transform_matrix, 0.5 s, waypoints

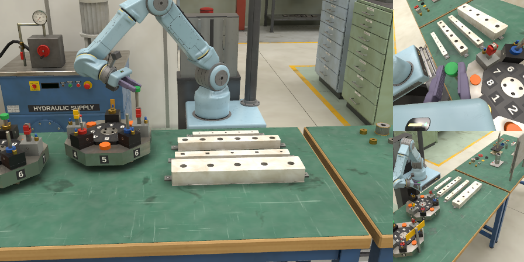R 365 -298 192, 41 84 -37, 90 -43 1, 25. Base. Camera 1800 -152 655, -91 5 -40, 5 100 0
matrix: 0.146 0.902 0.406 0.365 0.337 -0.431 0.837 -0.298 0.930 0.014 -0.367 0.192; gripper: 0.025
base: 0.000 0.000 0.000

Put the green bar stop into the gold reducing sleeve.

matrix: 0.203 0.774 0.600 0.375 0.268 -0.633 0.726 -0.382 0.942 0.014 -0.336 0.212; gripper: 0.013
